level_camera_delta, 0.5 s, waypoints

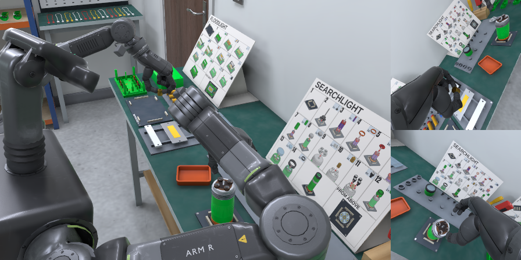R 76 536 706, -2 100 9, 91 -2 41, 56, tips 15 11 124, 24 82 125, 6 82 125, -10 40 66, -21 39 60. L -112 525 1062, 0 100 0, -99 0 14, 4, tips 18 -33 106, 18 -60 107, 6 -45 63, -11 -43 56, -22 -42 51. Base. Camera 1533, 0 53 85, 100 0 0

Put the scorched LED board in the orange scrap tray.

R490515506491505492501t500500500i501501500m500500500r500500499l501500500 L500500500500500500496t501494497i501507496m500500501r500500500l500500500 B500500500
